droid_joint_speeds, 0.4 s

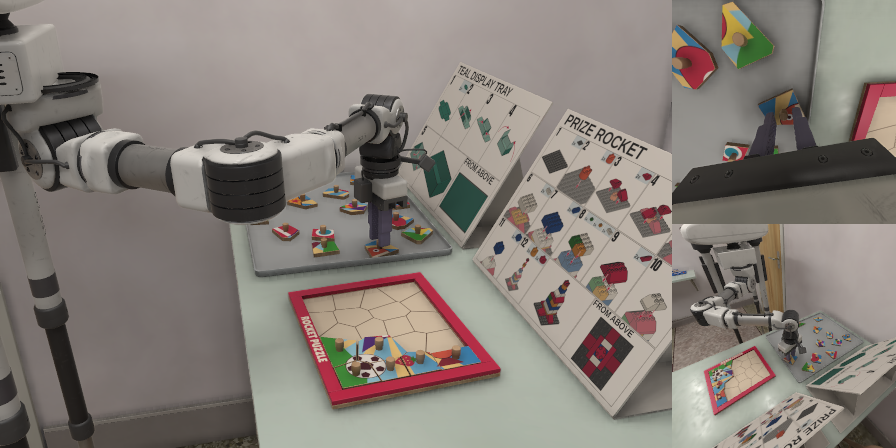R joints 50 92 -90 104 92 -90 40, 740 19 37, 0 1 -100, 24 -97 -1, 24. Torso joints 545. Base. Camera 472 -994 526, 17 90 -41, 98 -19 -2

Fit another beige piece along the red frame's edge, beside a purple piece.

[0.00, -0.03, -0.02, 0.00, -0.03, 0.02, 0.00, 0.78, 0.000, 0.000, 0.000, 0.000]
